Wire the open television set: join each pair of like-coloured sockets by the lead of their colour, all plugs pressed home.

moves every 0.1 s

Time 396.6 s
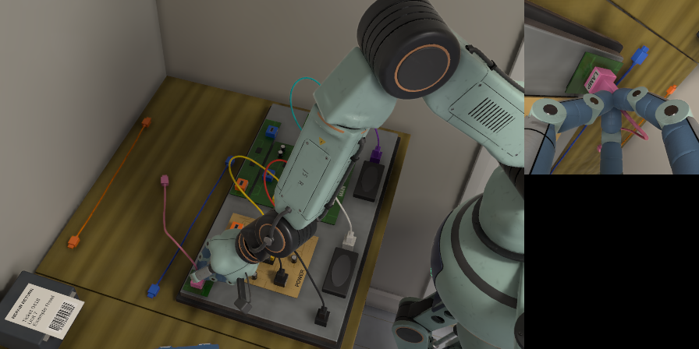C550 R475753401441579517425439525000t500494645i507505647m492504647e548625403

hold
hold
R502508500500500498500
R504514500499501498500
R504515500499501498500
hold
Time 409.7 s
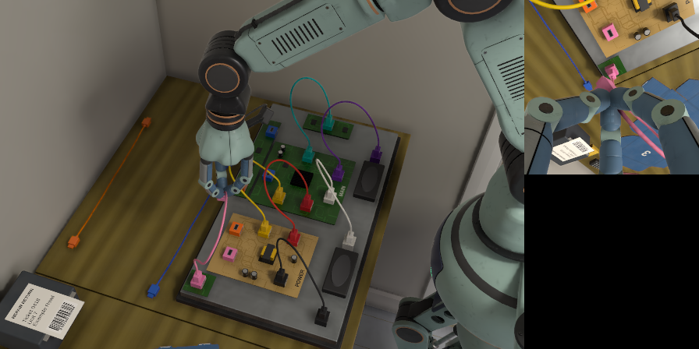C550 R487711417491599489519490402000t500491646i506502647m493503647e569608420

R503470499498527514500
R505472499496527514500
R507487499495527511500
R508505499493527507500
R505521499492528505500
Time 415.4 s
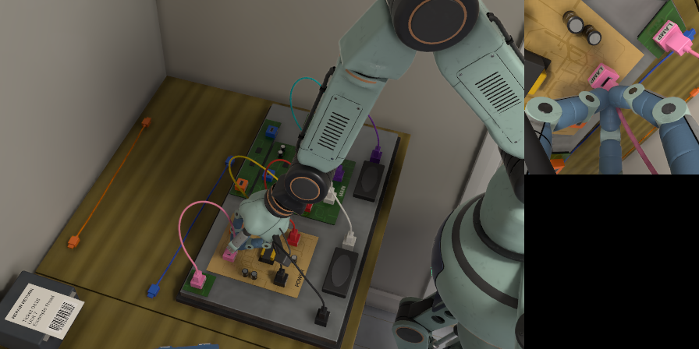C550 R490752416450586505415450514000t500490646i508500646m495502645e555618417

R495502501
R497503501
hold
hold
R498499500
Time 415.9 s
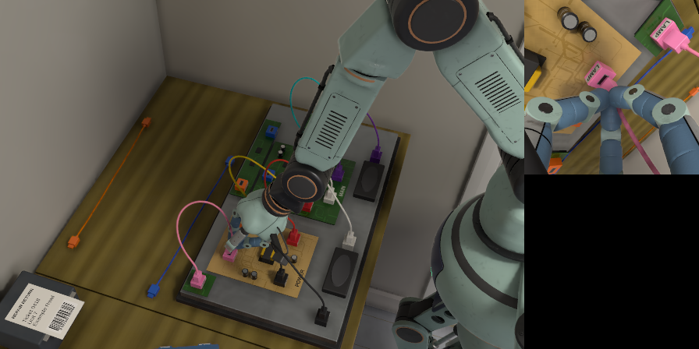C550 R490752417450586505415450514000t500491646i508501647m495502646e555617417

R498495500
R498491500
R500489500t500505497i489497494m508496495
Rt500506497i488496493m510495494
Rt500507497i487496493
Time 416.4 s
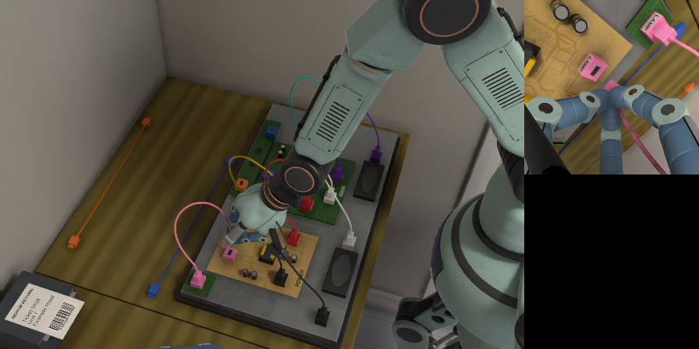C550 R489748417450586505415450514000t500491645i508501647m495502646e558615417

R500500500t500507496i486495492m512494493
Rt500502501i498502500m499501501
Rt500503501
hold
Rt500506500 B501500500
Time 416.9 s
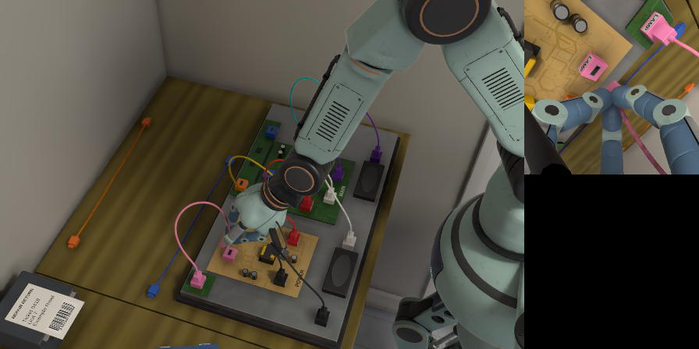C550 R489748417450587505415450514001t500492647i508503648m493505648e558615417

Rt500506499m501499499 B504500500
Rt500507499 B507500500
Rt500506497i492496496m507495496 B509500500
Rt500510494i486492492m513491492 B509500500
Rt500514491i480488487m519487488 B508500500
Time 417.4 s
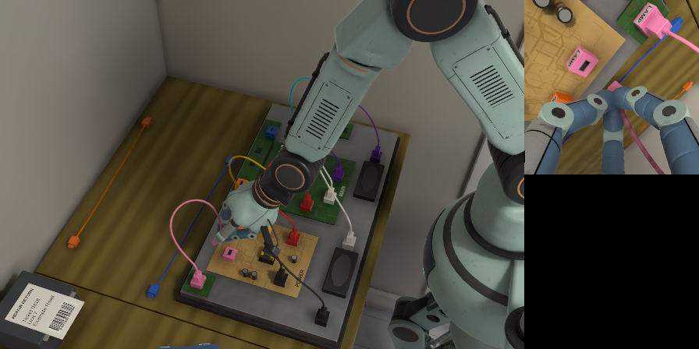C550 R485748418450587505415450514000t500495647i507504648m494505647e555615418

Rm518488488 B506500500
B504500500
Rt500514492i480489487m517488488
hold
hold
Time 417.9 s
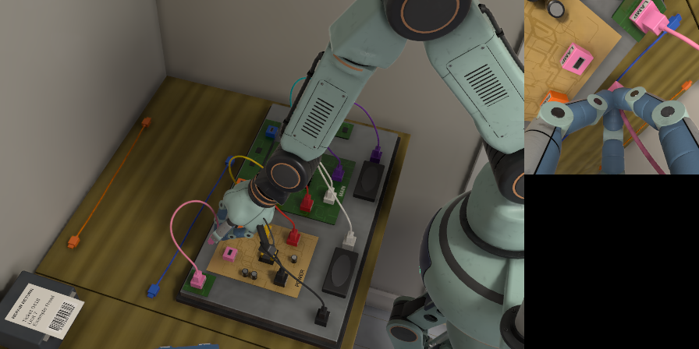C550 R484748418450587505415450514000t500496647i507504648m495505647e553615418

hold
Ri481489487
hold
hold
hold
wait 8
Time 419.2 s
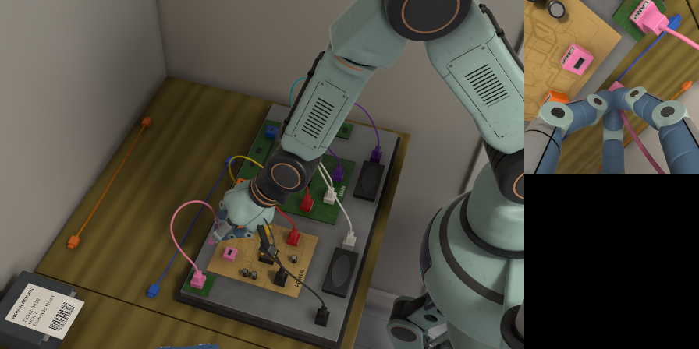C550 R484748418450587505415450514000t500496647i507504648m495505647e553615418

hold
hold
hold
hold
hold
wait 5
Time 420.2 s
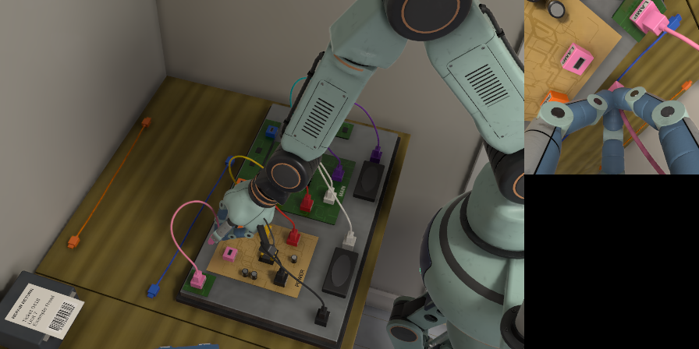C550 R484748418450587505415450514000t500496647i507504648m495505647e553615418

hold
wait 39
R502491499496499497500
R505484497492499492500
R509485498492499486500
R511492498494498481500
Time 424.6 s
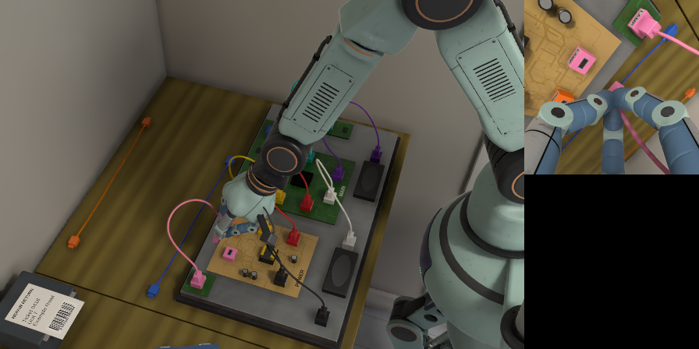C550 R487743417460592497409461516000t500496647i507504648m495505647e558612420

R507504499497497481500
R503514500500498484500
R501513500501499491500
R500505500
hold
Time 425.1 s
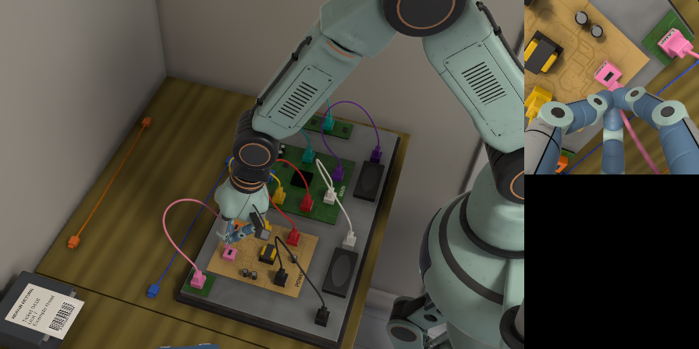C550 R489747417482598495403483514000t500496647i507504648m495505647e553615421

hold
hold
hold
hold
hold
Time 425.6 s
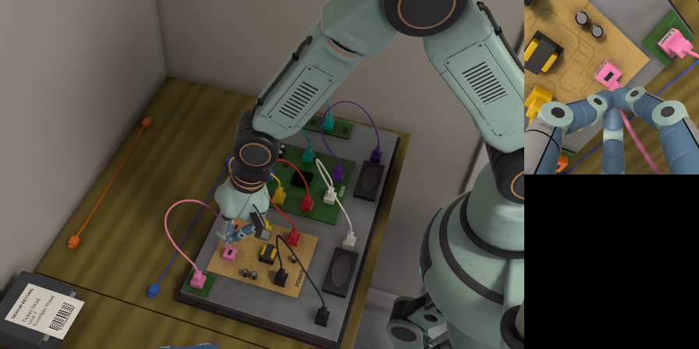C550 R489747417482598495403482514000t500496647i507504648m495505647e553615421

hold
hold
hold
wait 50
R499504499500502495500
R499507498501504490500
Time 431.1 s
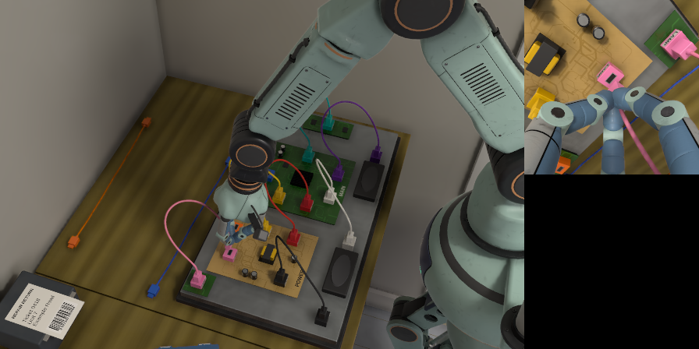C550 R489748417487599496402487516000t500496647i507504648m495505647e552616421

R499507498
R499505499500501498500
R500503500
hold
hold
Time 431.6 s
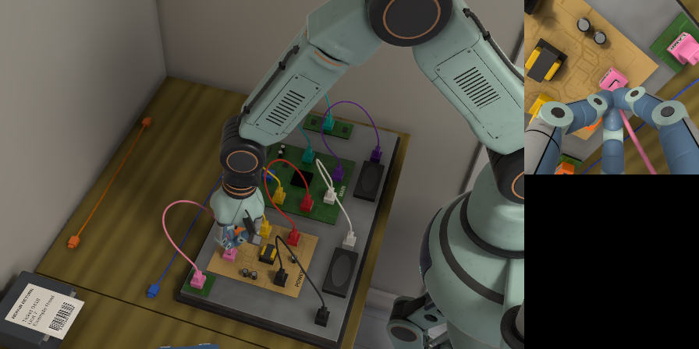C550 R489750417491599496402491518000t500496647i507504648m495505647e549618420

hold
hold
hold
hold
hold
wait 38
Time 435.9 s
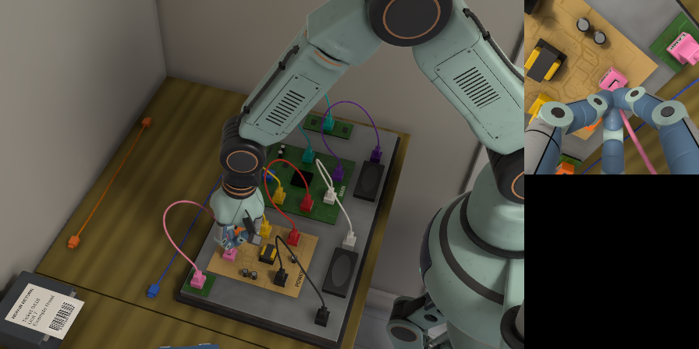C550 R489750417491599496402491518000t500496647i507504648m495505647e549618420

R500501500501500500500
R500503500
R500504500
R500504500
R501507500
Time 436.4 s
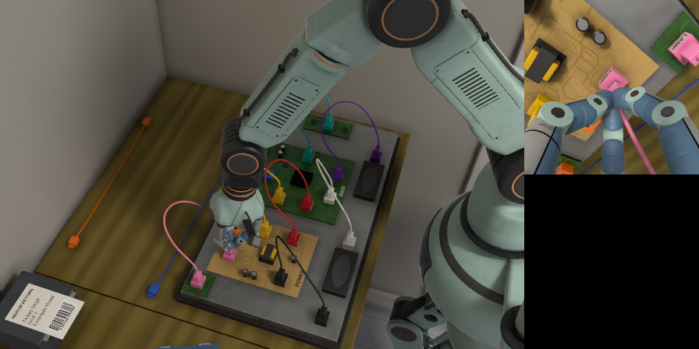C550 R489751417490599497402491517000t500495647i507504648m495505647e548619420

R501509500
R501511500
R501514500
R502515500
R501514500
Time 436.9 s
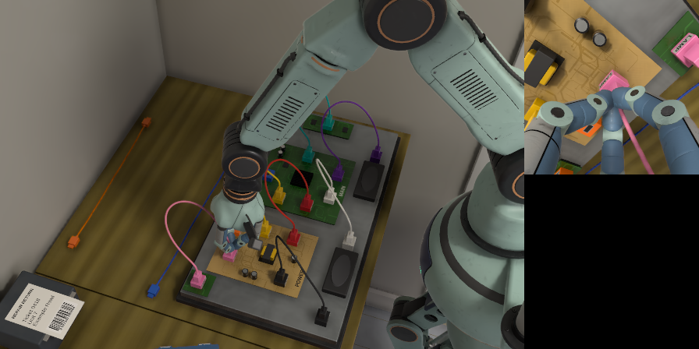C550 R489753417489599497402490517000t500495647i507503647m495504647e547620420

R502515500
Rt500515491
hold
hold
R501510499
R501506499
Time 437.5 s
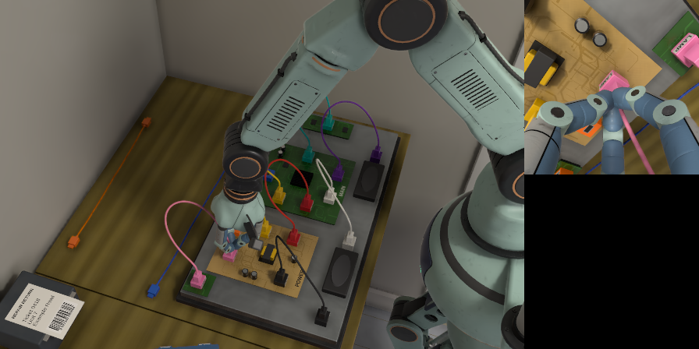C550 R489753417489599497402490517000t500495647i507503647m495505646e547620420

R501502499
R500499499
R500498500t500514492
R500498500
R500498499
Rm517488488
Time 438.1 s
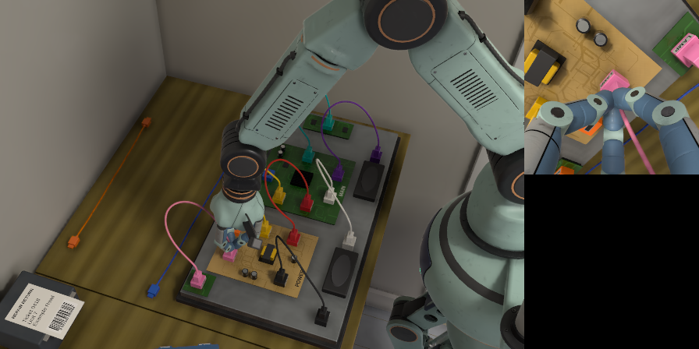C550 R489752417491600497402491517000t500496647i507504648m495505647e547620420

hold
R500499500
hold
hold
hold
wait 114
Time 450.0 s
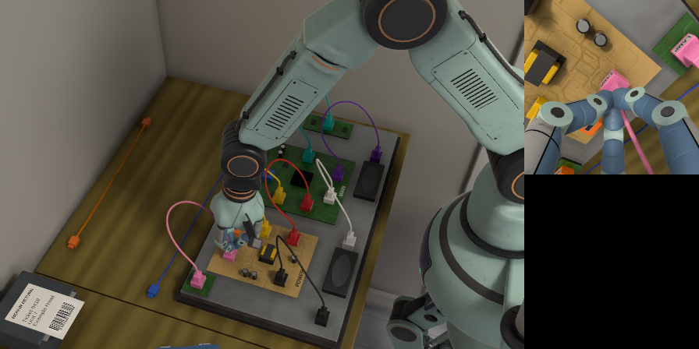C550 R489752417491600497402491517000t500495647i507504648m495505647e547619420

hold
hold
hold
hold
hold
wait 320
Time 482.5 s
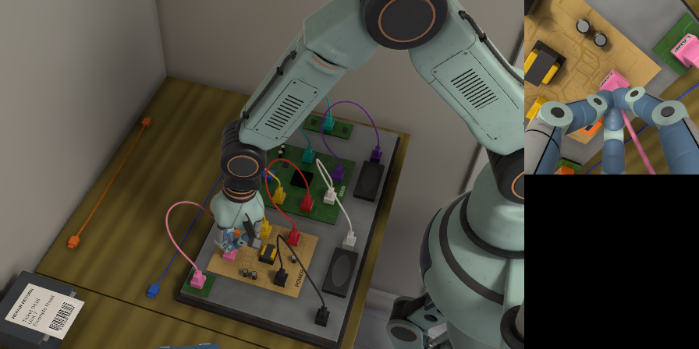C550 R489752417491600497402491517000t500495647i507504648m495505647e547619420

hold
hold
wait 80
Rt500512493i483490489m515489489
Rt500501496i494497494m504495494
Rt500487499i508505498m491503498
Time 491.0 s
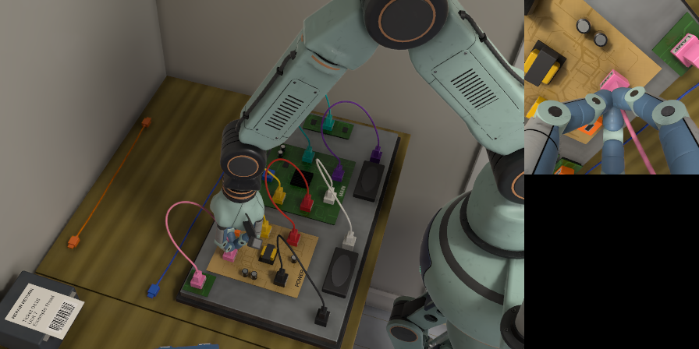C550 R489752417491600497402491517000t500493646i507503647m494505646e547619420

Rt500482500i513508499m485507500
Ri515510500m484509501
Ri510506501m490506501
Ri504503501m496502501
Ri500500501
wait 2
